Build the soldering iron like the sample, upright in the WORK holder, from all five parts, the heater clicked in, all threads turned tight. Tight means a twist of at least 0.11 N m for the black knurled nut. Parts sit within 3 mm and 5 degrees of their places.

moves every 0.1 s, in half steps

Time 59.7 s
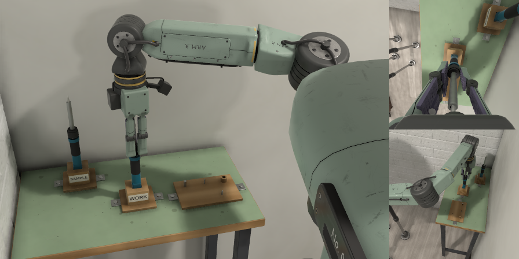C531 R472634454500600500464500593024e561581443

R500502500
hold
R498502499500496500510
R500502500500482500506
R500500500500462500500
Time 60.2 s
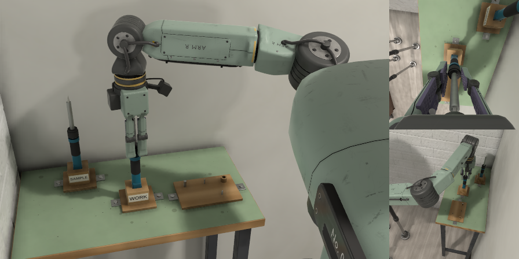C531 R471634454500600500462500592030e561581443

R500498500500430500500e498522509
R500498500500404500500
R500500500500390500500
R500500500500384500500
R498500499500384500500
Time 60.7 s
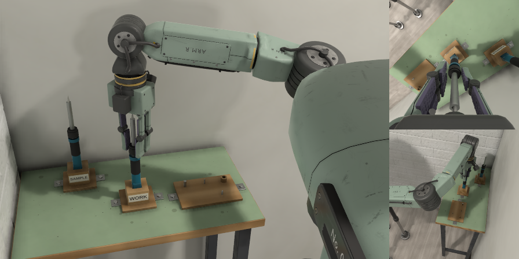C531 R472634454500600500406500534030e560586445

R500502500500384500500
R500500500500386500500
R500500500500386500500
R500500500500384500500
R500502500502384501500
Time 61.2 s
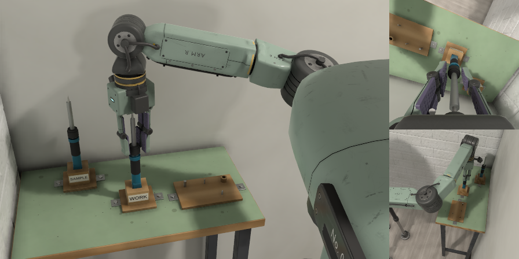C531 R472634454500600500424500436030e560591446

R500500500500384500500
R500500500500386500500e499506502
R500500500500386500500e501496498
R500500500500386500500
R500500500500384500500
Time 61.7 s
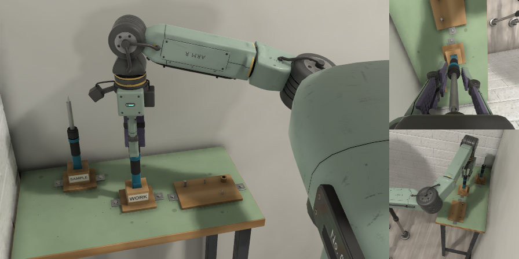C531 R472634454500600500517500401030e560593447

R500500500500386500500e500510503
R500500500500384500500e504490498
R500500500500386500500
R500500500500384500500
R500502500500386500500e499506502
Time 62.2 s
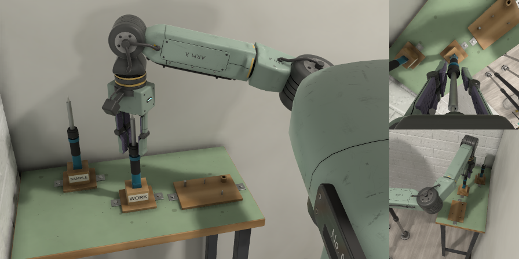C531 R472634454500600500593500464030e559594447

R500500500500384500500e502488497
R500498500500386500500
R500498500500384500500
R499502502500394500500
R500502500500432500500
